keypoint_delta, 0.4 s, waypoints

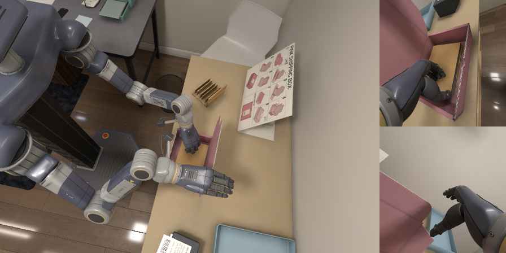R 126 677 120, 58 81 -11, 79 -59 -16, 96, tips 15 -12 123, 21 106 124, 4 106 126, -13 107 121, -27 101 104. L 45 923 334, -5 99 10, -43 -12 89, 40, tips 15 -18 124, 21 -72 125, 4 -75 125, -12 -75 121, -27 -77 110. Base. Camera 1753, 6 91 42, 100 -7 0

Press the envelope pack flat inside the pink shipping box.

R517552551525495494511477495t500500501i500500500m500500500r500499501l499503499 L500510500495496510500501500t500500500i500491501m500497501r500500500l500500500 B500500500
